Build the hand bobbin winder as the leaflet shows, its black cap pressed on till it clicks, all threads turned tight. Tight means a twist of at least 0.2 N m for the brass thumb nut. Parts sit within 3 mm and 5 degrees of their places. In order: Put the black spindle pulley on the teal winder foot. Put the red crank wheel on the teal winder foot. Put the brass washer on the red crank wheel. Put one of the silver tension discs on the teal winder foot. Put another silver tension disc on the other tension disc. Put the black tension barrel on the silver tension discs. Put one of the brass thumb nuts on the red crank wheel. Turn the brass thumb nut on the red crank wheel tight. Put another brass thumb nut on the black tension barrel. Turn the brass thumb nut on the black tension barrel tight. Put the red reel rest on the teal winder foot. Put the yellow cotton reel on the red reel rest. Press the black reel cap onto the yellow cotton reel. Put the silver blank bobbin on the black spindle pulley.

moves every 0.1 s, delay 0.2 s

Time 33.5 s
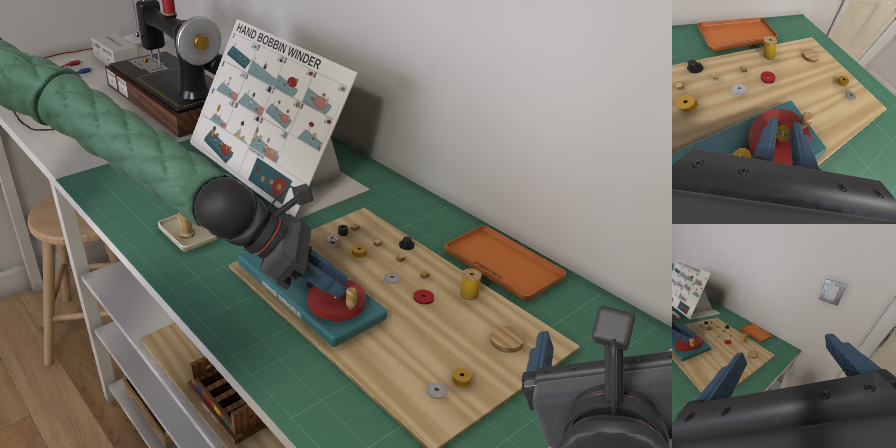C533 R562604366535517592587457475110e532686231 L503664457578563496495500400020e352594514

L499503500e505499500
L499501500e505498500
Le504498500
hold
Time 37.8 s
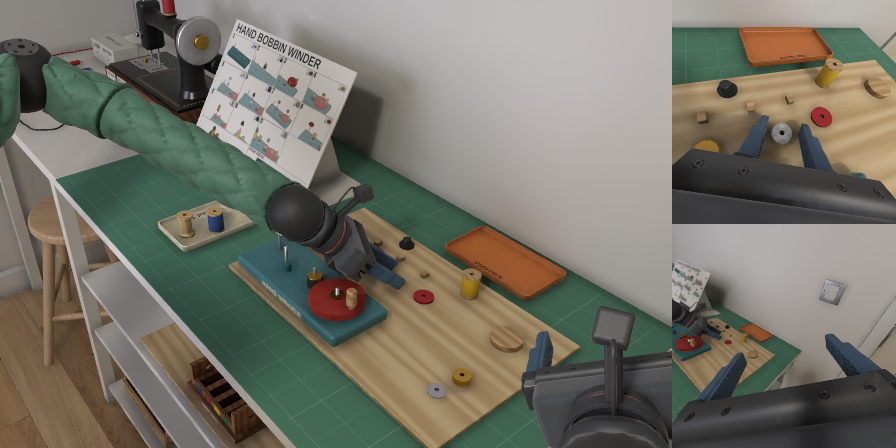C533 R562604366535517592587457475110e532686231 L526675480576564513517500401043e371600514

hold
hold
hold
hold
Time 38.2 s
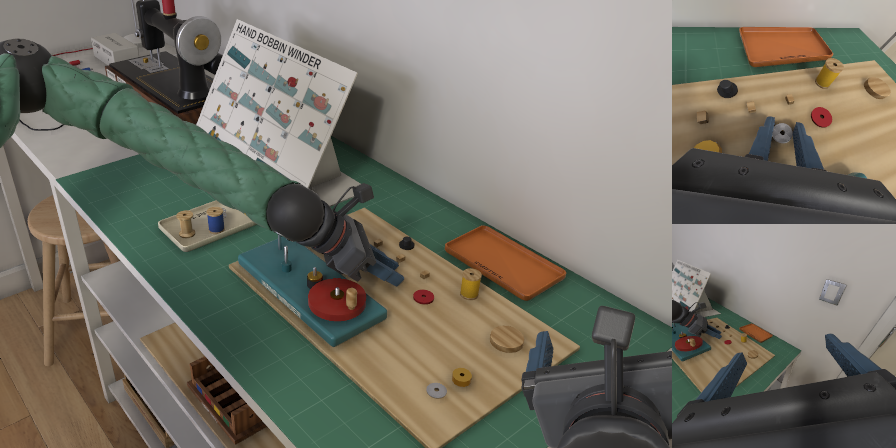C533 R562604366535517592587457475110e532686231 L526675480576564513517500401027e371600514

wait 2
L495490500500499500500
L490479500500497500500
L482467500500494500500e487486500
L475463499500492500500e485484499
L469463499500490500500e478484500
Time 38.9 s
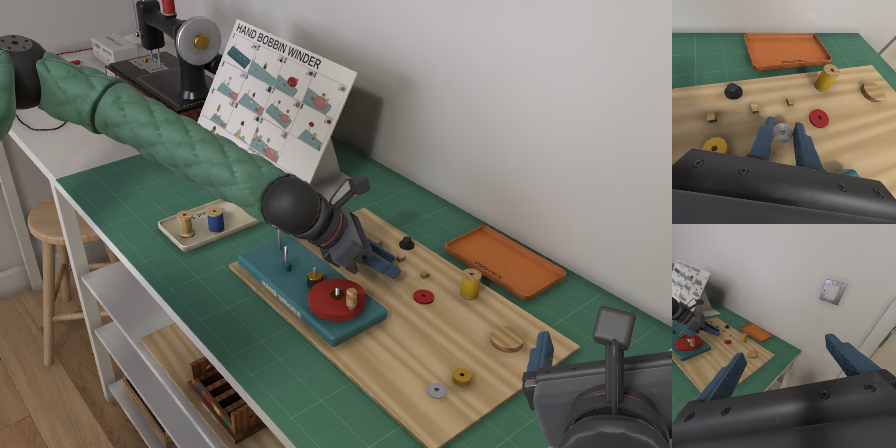C533 R562604367535517592587457475110e532686231 L524670480575564515520500402027e369599514

L463468500500488500500e475486500
L456477500500488500500e472493500
L452488500500488500500e469500501
L452497499500489500500e470504501
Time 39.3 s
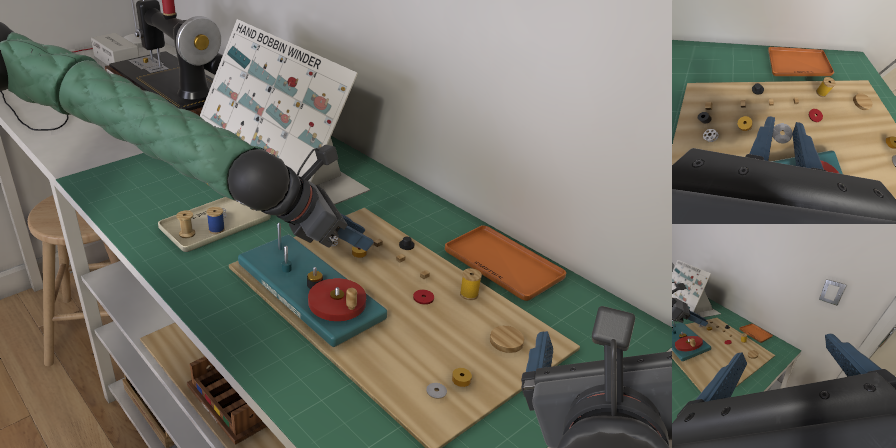C533 R562604366535517592587457475110e532686231 L510655480572564527535500406027e359592514

L455501499500490500500e474506500
L461503499500492501500e478508500
L468504499500494501500e482508500
L477504500500496500500e486505500
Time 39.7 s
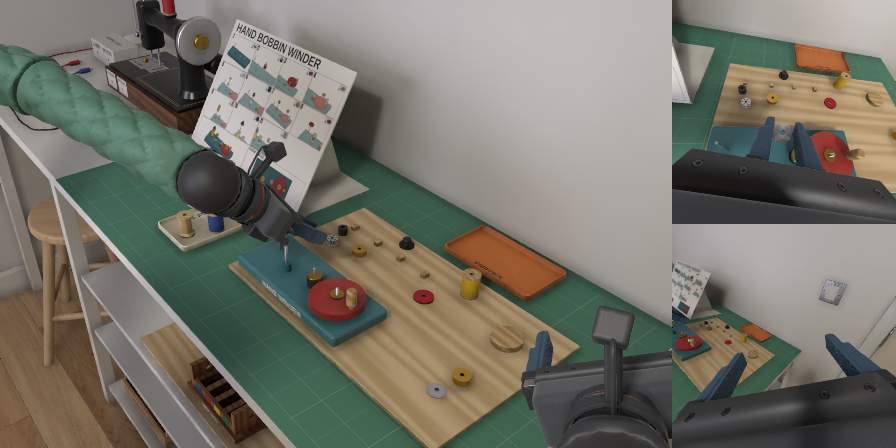C533 R562604366535517592587457475110e532686231 L491654480568564537548500413027e345592514

L483504500
L490502500500499500500
hold
hold
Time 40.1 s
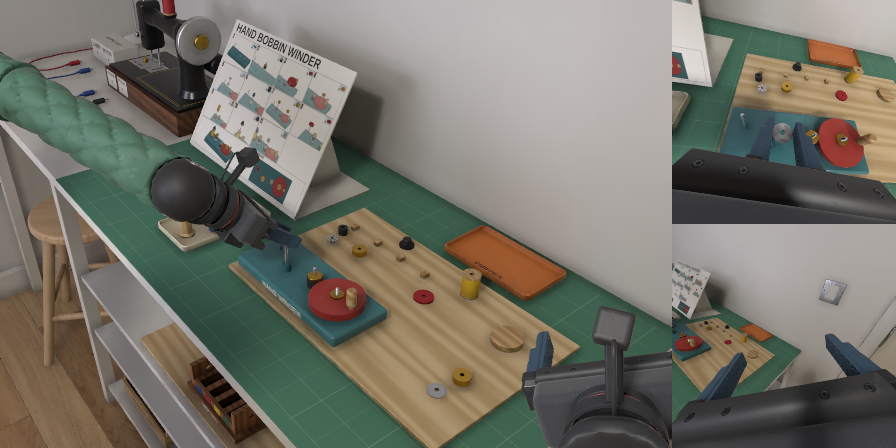C533 R562604366535517592587457475110e532686231 L482656480566564540553500415027e337595514

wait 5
L499501500
L499502500
L498503500
L498503500
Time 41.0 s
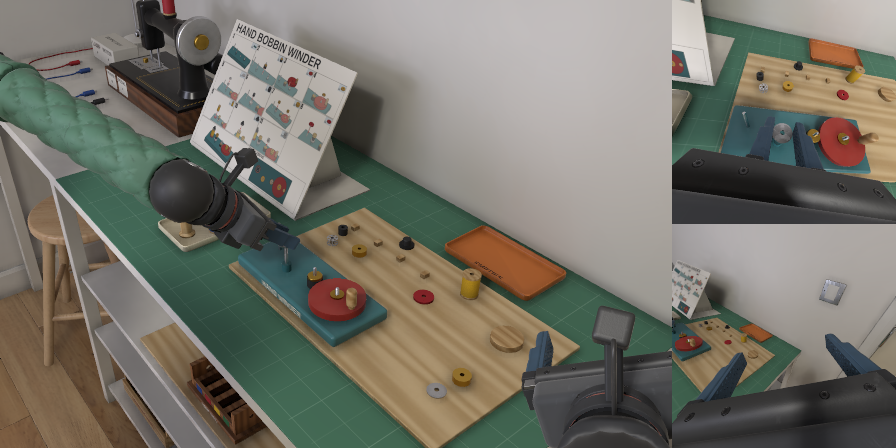C533 R562604366535517592587457475110e532686231 L482657480565564541553500415027e336595514

L498504500
L499504500
L499503500
L499502500
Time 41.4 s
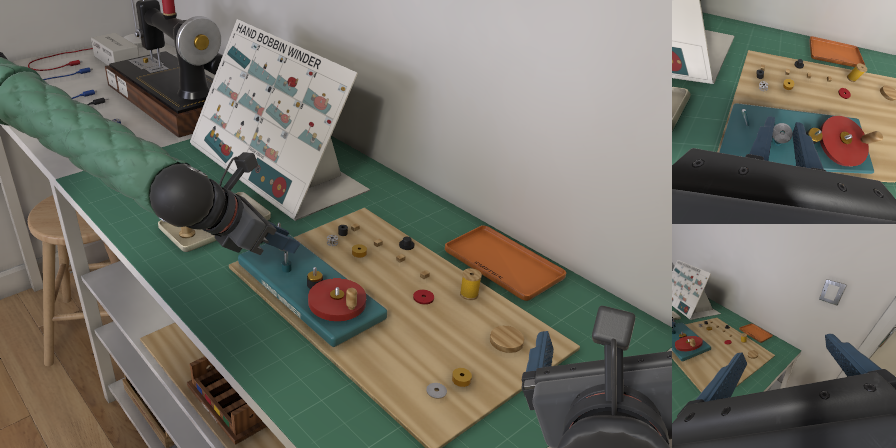C533 R562604366535517592587457475110e532686231 L482658480565564541553500415027e336596514

hold
hold
hold
L499506500
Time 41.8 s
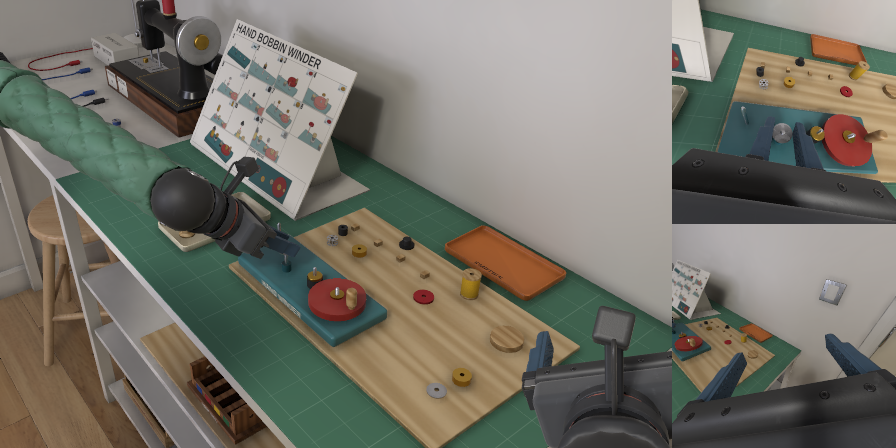C533 R562604366535517592587457475110e532686231 L482660480565564541553500415027e337597514

L499513500e505506502
L499514500e505506502
L499510500500500500513
L498505499
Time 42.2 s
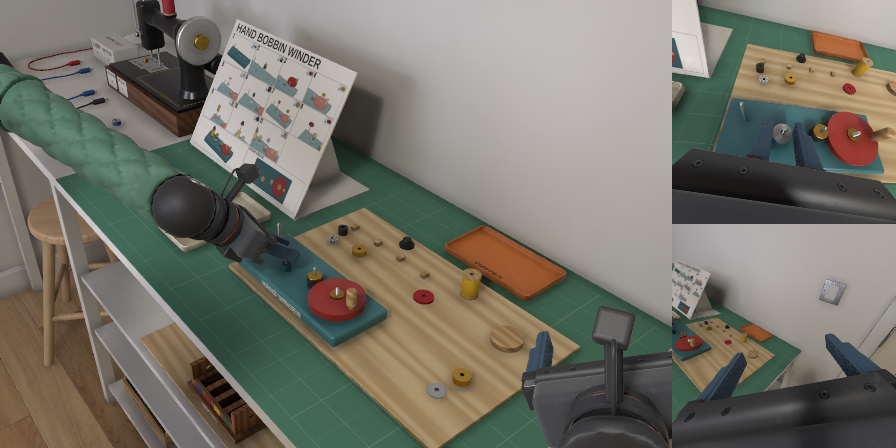C533 R562604366535517592587457475110e532686231 L482664480565564541553500415026e337598514

hold
hold
hold
hold
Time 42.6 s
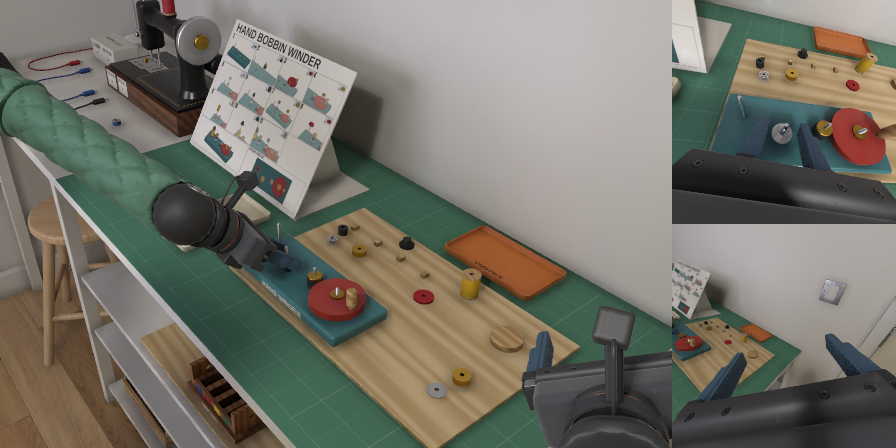C533 R562604366535517592587457475110e532686231 L482666480565564541553500415040e338600515

L501486499
L503474496e504486499
L511465486500502500500e516480498
L519464476500503500500e528478498
L528472467500504500500e541481499
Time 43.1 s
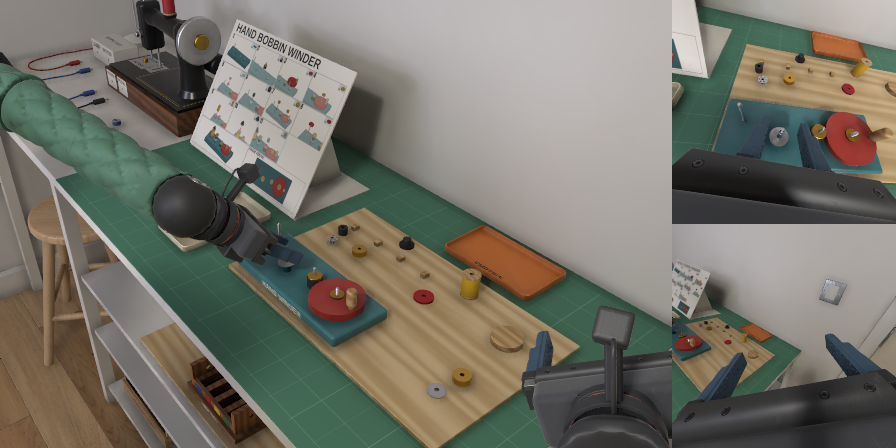C533 R562604367535517592587457475110e532686230 L482661479565564541553500415040e338597514

L534484461500504500500e554486498
L537493458500505500500e559491497
L537497457500505500500e559494495
L535499457500506500500e558497492
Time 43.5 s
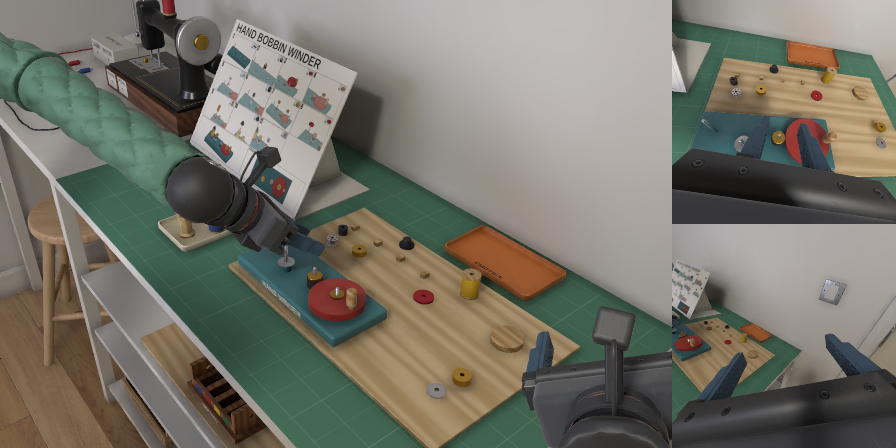C533 R562604366535517592587457475110e532686230 L493650466567564537548500412040e353589513

L535499457500506499503e555497491
L536500457500506499500e557500488
L536503457500506500500e557503486
L535510459499506500500e554507485
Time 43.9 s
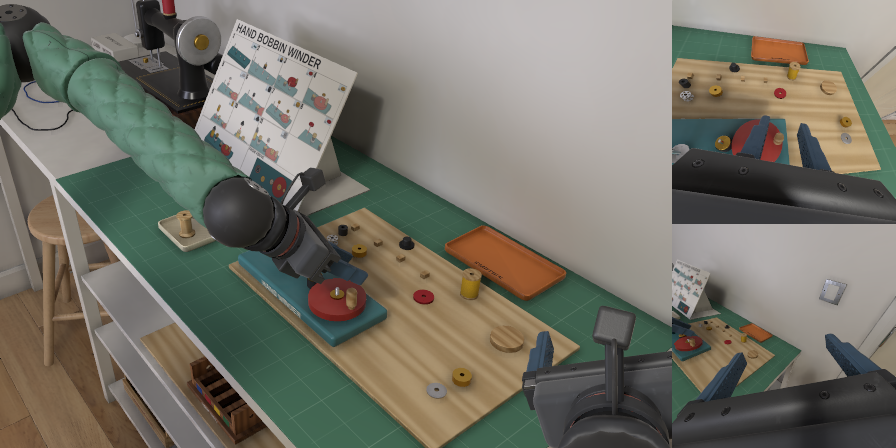C533 R562604366535517592587457475110e532686231 L509650448570564532541500409040e377586510

L533516461499505499500e552511484
L530523464500505499500e549520485
L526528468500505500500e543523486
L521529474500504500500e537524487
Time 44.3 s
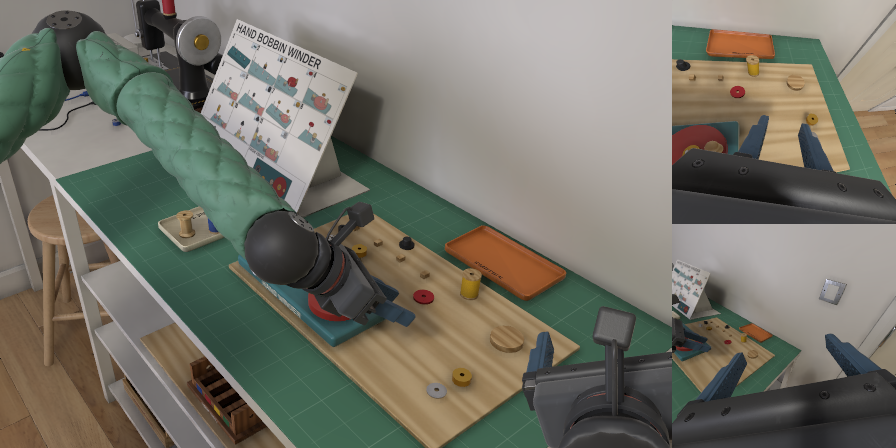C533 R562604366535517592587457475110e532686231 L525654431572564526534500406043e400587503

L515526480e528523491
L510519487500502499500e520517492
L506513491
L503506495
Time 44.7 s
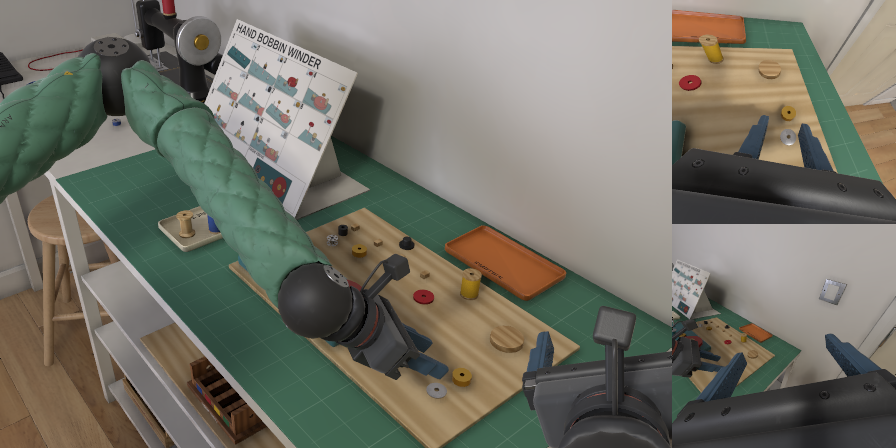C533 R562604366535517592587457475110e532686231 L534666419573564522529500404043e415596498

hold
hold
hold
L499503500
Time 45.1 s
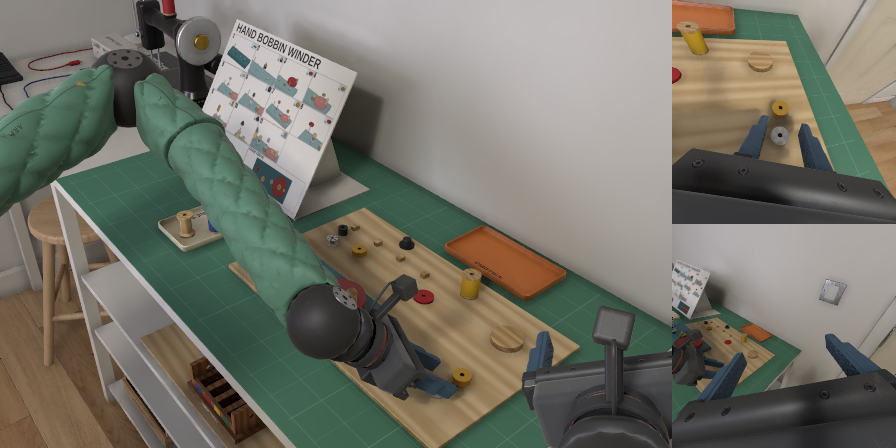C533 R562604366535517592587457475110e533686231 L537670417574564521528500404043e418598497

L501508501
L501510501
L499507500
L498504499
hold
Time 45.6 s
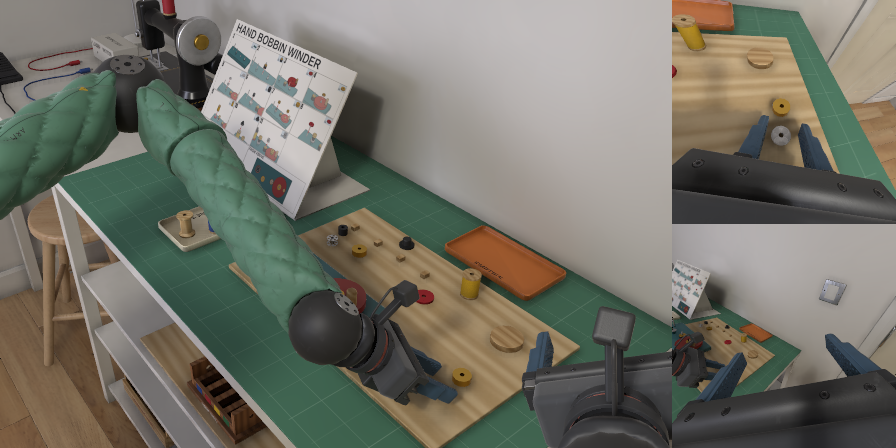C533 R562604366535517592587457475110e533686231 L537674417574564521528500404043e418601497

hold
L499500500500500500473
hold
hold
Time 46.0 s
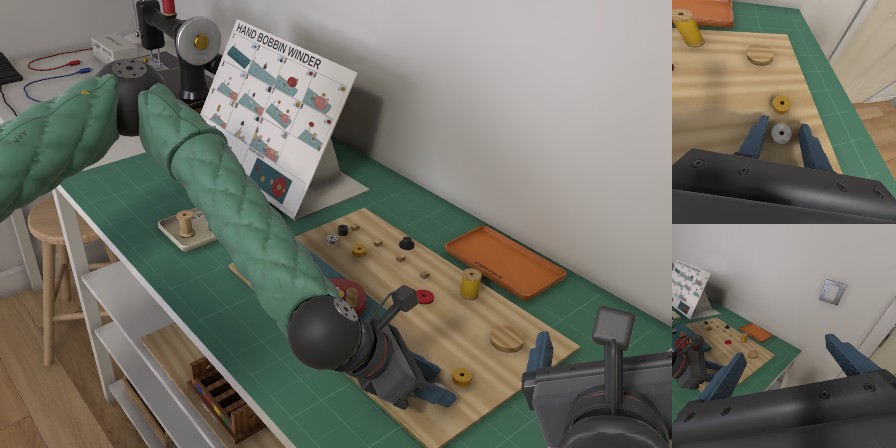C533 R562604366535517592587457475110e533686231 L537675417574564521528500404043e419602497

hold
hold
hold
L495489505e496492501
L491477510500499500500e489484504
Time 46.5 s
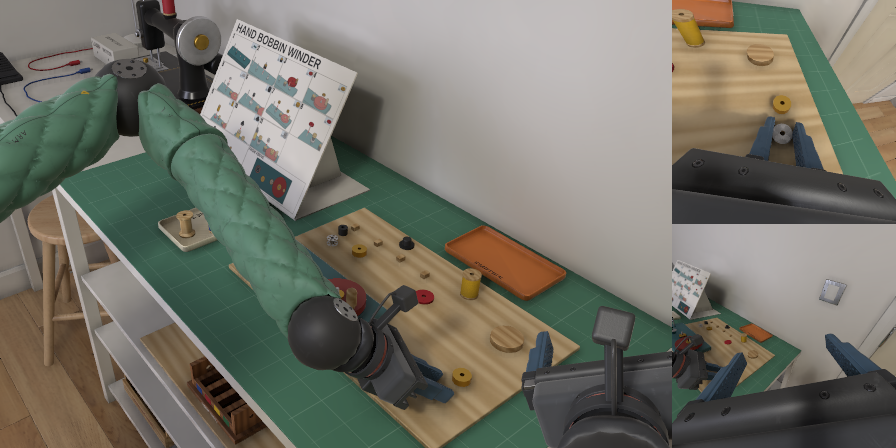C533 R562604366535517592587457475110e533686231 L537675417574564521528500404027e419602497

L485463515500497500500e481477507
L481457519500496500500e476475508
L476455525500496500500e468473510
L473460529500495500500e463477512
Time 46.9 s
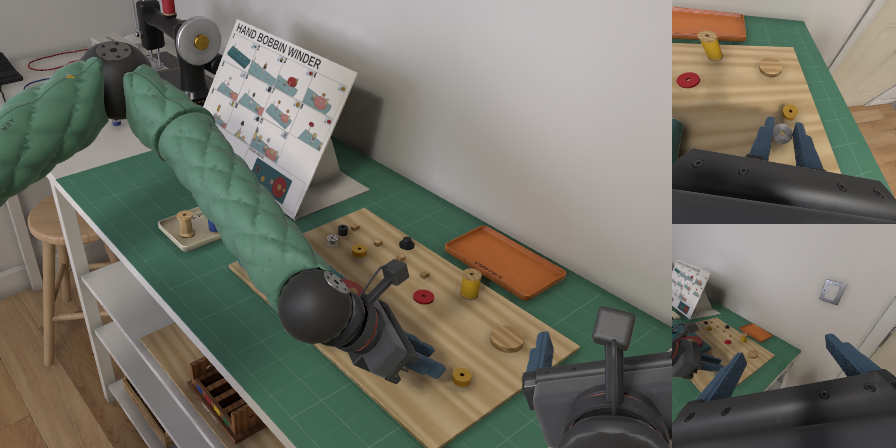C533 R562604366535517592587457475110e533686231 L533665422573564523530500405027e414596499

L469466534500495500500e459482512
L467472538500495500500e455488513
L464481539500495500500e451492514
L462488541500494500500e451499513
